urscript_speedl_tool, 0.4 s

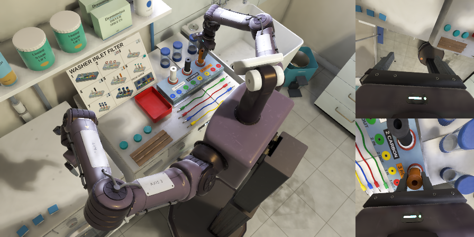R 190 1206 1143, -15 98 -9, -50 0 87, 34. L -284 994 403, 0 100 0, 62 0 79, 110. Base. Camera 1320, 4 86 51, 100 -5 0

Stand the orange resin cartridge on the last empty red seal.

speedl(in_tool([-0.001, 0.001, 0.001, 0.00, 0.00, 0.00]), a=5) # right
rq_move(133) # right
speedl(in_tool([0.001, 0.001, 0.000, 0.00, 0.00, 0.00]), a=5) # left
rq_move(0) # left
set_base([0.000, 0.000, 0.000])
